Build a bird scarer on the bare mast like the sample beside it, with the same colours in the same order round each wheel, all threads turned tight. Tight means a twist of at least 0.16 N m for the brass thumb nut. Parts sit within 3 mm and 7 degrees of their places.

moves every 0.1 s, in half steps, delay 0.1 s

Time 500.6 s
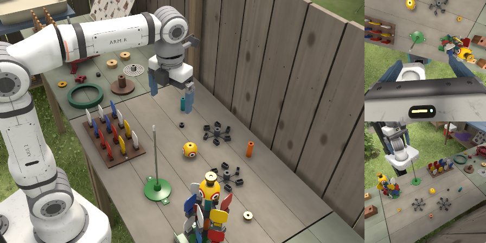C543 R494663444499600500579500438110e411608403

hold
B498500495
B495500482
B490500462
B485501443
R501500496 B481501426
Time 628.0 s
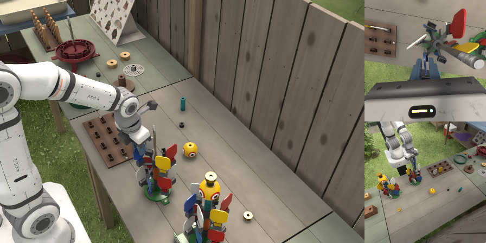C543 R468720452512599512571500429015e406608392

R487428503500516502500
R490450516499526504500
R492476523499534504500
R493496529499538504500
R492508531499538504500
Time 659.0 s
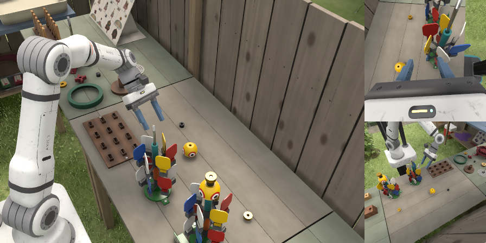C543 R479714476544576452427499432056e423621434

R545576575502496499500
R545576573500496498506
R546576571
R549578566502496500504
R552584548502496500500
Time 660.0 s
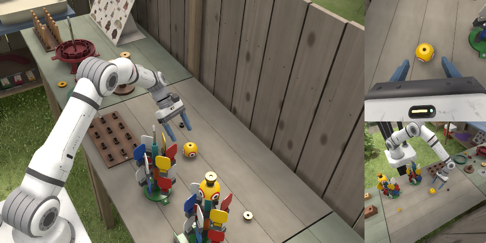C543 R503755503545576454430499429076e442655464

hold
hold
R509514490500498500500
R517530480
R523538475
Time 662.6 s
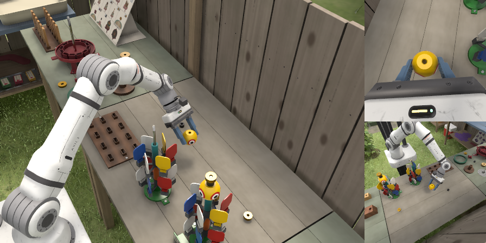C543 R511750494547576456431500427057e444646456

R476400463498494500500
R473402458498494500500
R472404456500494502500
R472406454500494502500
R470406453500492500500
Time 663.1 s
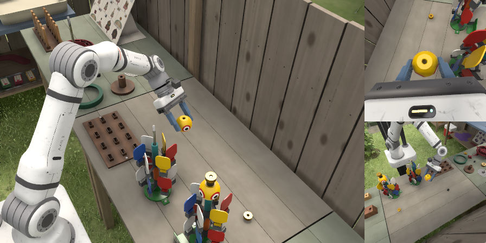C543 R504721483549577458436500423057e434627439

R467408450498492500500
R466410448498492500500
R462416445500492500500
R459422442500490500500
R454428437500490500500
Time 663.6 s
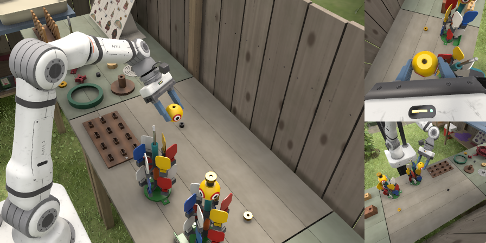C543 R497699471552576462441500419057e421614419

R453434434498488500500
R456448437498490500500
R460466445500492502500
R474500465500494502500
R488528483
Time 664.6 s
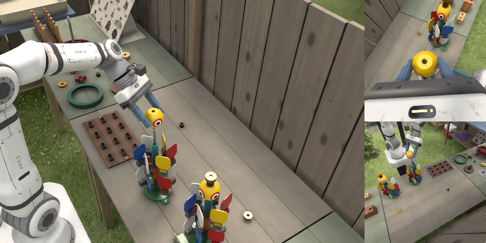C543 R482685451556576468452499413057e406608394

hold
R500504500500498500500
R500512500
R500518500
R502522500
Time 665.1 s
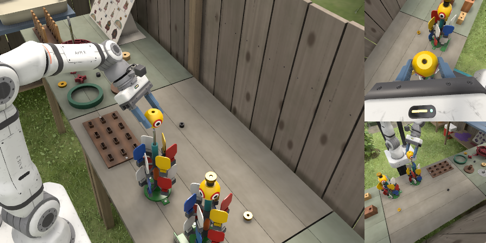C543 R482687451556576469452499412057e406608394

R500530500
R500540500
R500554500
R500566500
R500560500502500500500
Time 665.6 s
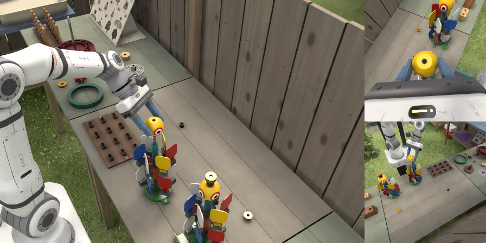C543 R482695451556576469452499412057e408608398

R500544500
R500530498
R500520498
R500512498
R500504498
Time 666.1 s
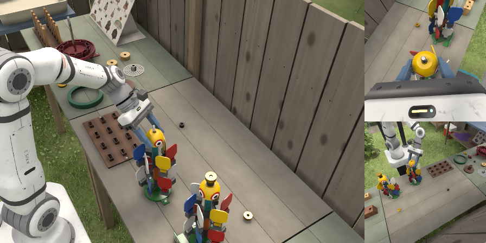C543 R482707451556577469452500412057e411609403

hold
hold
hold
R500500498500500500513
hold
hold
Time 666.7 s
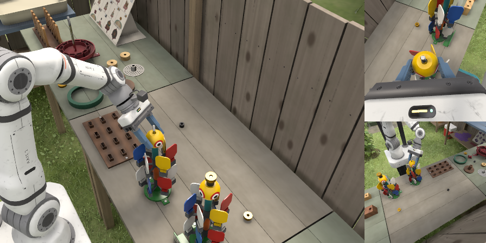C543 R482708451556577469452500412057e411609403

hold
hold
R500500502
hold
hold
hold
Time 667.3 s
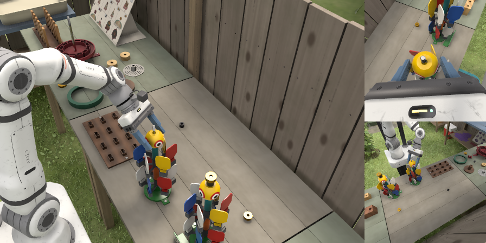C543 R482708451556577469452500412070e411609403

R485478509
R468456519
R457442532
R457448547500500500496
R478484564
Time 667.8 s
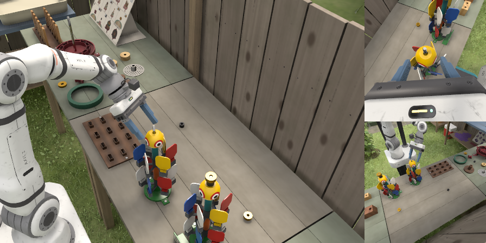C543 R475699456556577469452500412070e408609400

R501526579500500500492
R519554587
R526564587500500500497
R526566585
R526566587500498500496
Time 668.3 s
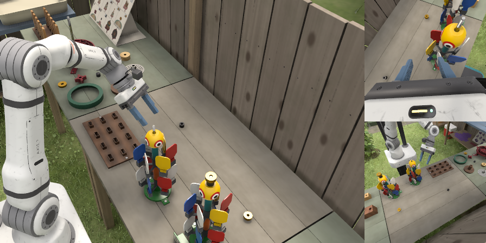C543 R477708477556576469452499412059e415613419

R526566587
R526566587500498500497
R523564588
R523564590502498500496
R521564590
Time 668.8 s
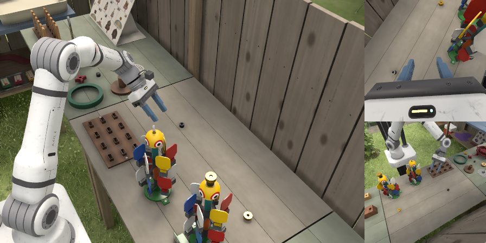C543 R484726501556576468453499412048e423627444

R521564590502498499497
R519562589
R519562589500500500493
R518562591
R521564590500498500500
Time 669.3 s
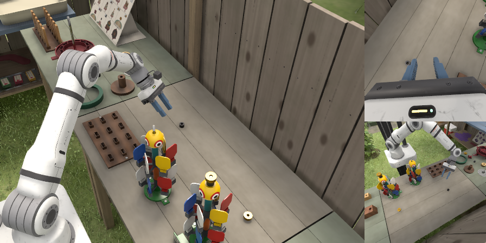C543 R488742522556577469453499412038e429649465

R526572577
R535576558
R540568529
R536554503
R522528493
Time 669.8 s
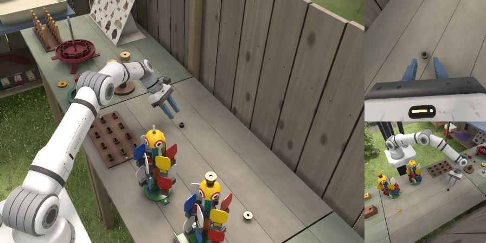C543 R497762540556576469453498412038e434676478

hold
hold
hold
R512514493
R522528487502500499500
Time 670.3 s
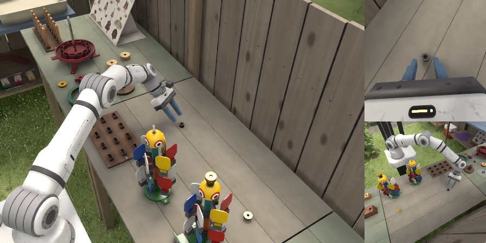C543 R499764539557577469454499411038e436679478

R529536485
R524532487
R514520493
R505506497
hold
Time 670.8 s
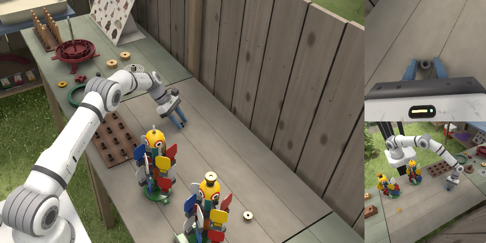C543 R504772536557577470453500412038e439682478

hold
R500500500500500500462
hold
hold
hold
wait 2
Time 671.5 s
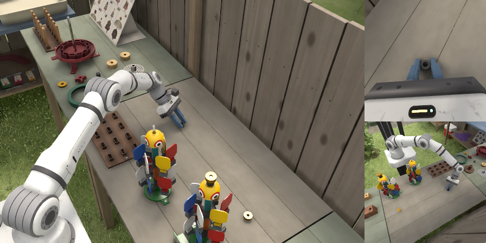C543 R504772536557577470453500412022e439682478

R500496500
R498474500
R499446496
R495420486
R494406474
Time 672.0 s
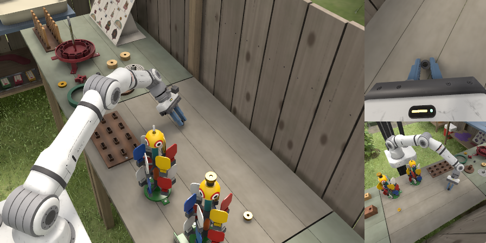C543 R504766536557576470454500411021e439678477

R490404458
R486412441
R481422427
R481430421
R480436417
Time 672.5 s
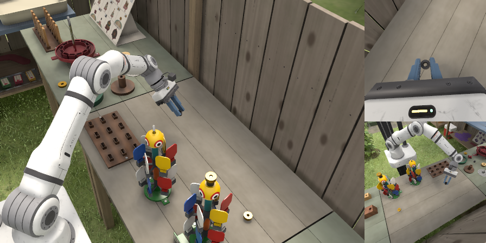C543 R501743523557577471454501411021e435653465

R480438417
R478436416498500501500
R477434418
R479434418
R481432421
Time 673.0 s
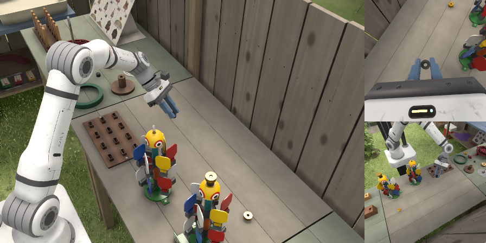C543 R496726501557577470454500411021e429631447

R481432421
R479430420
R478430422
R478428422
R480428423
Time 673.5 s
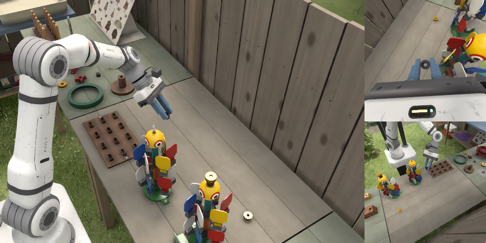C543 R490708480557577470454500411021e421616425

R480428425
R478428424
R479430427
R482444434
R485464445
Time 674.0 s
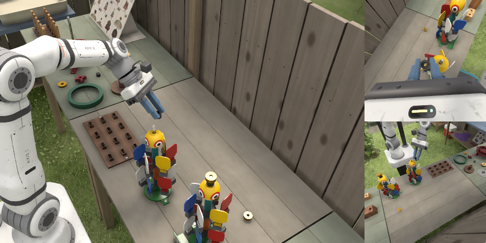C543 R485690462557577470454500411021e410609401

R490498465
R494524482
R499524496
R500510500
hold
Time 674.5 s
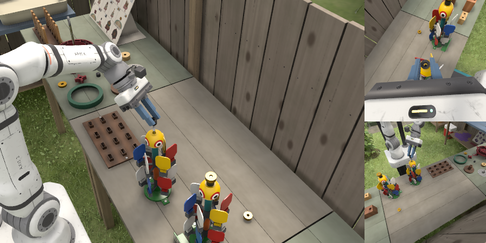C543 R482687451557577470454499411021e406608394

hold
R502504500
R502510500
R500518500
R500522500
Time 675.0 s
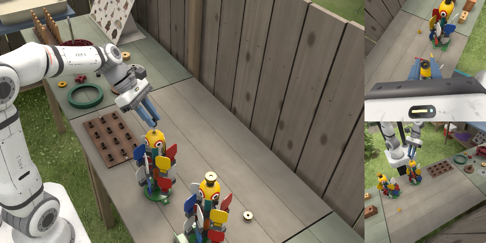C543 R482688451557577470454499411021e406608394

R500528500
R500532500
R500528500
R500520500
hold
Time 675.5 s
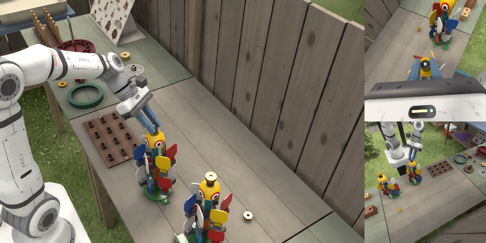C543 R482696451557577470454499411021e408608397

hold
hold
R500500500500500500513
hold
hold
hold
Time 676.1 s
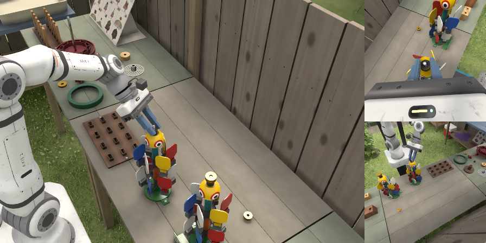C543 R482697451557577470454499411021e408608397

hold
hold
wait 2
R483478508
R468454519
R461438525
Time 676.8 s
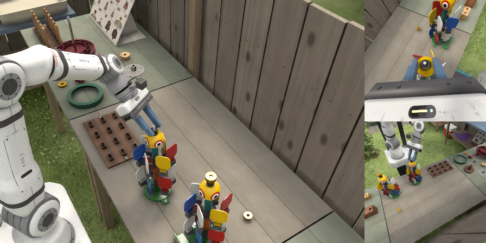C543 R481696452557577470454499411034e408608397

R472440528500504500500
R513466530500508500500
R555496526500512500503
R588522520500514500500
R599536515500514500505
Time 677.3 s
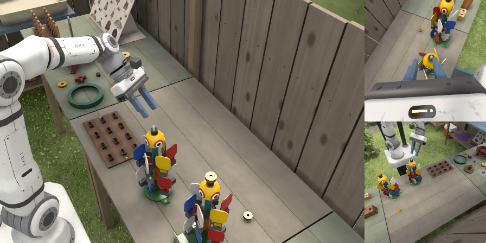C543 R481685459555577467449499414034e409609400

R600548505500514500500
R594558495500514500500
R587568481500512498500
R578576470500508498505
R571580464500508498500
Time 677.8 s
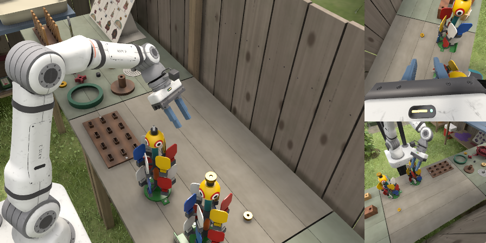C543 R506699459550577460438499421039e424614416

R569582464500508500500
R569584464500508500500
R567584461500506498500
R566582461500506498500
R566582461500508500500
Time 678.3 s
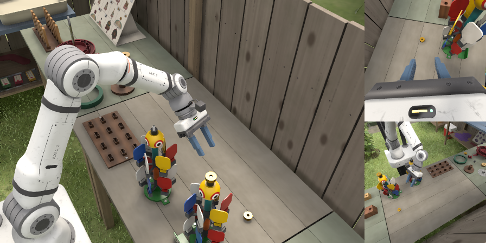C543 R525721449547577456433499426044e441622423

R567582463500508500500
R567582463500506500500
R564582460500506498500
R563582456500506498500
R559584455
